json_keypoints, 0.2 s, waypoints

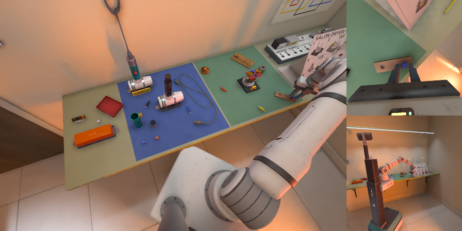R 734 -215 35, 0 0 -100, 0 -100 0, 25. Base. Head 28 63. Camera -20 179 739, 40 21 -89, 47 -88 0
{"arm": {"points": [734.2, -215.3, 154.8, 734.2, -192.6, 34.9, 734.2, -237.2, 34.7]}, "base": [0.0, 0.0, 0.000], "head": [0.484, 1.099]}

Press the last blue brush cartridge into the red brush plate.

{"arm": {"points": [733.8, -215.4, 154.5, 734.0, -205.1, 34.5, 734.0, -225.1, 34.5]}, "base": [-0.1, 0.0, 0.000]}
